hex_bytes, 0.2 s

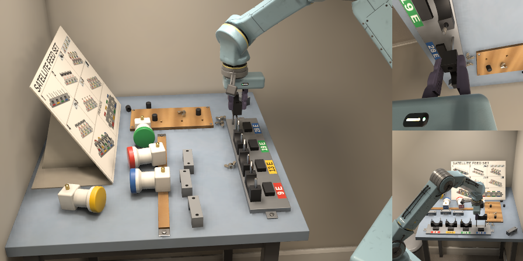R 95 588 1171, -1 100 1, -100 -1 -8, 23. Base. Camera 692, 0 49 87, 100 1 0

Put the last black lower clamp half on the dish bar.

8027FF8AF800800800D08800800800
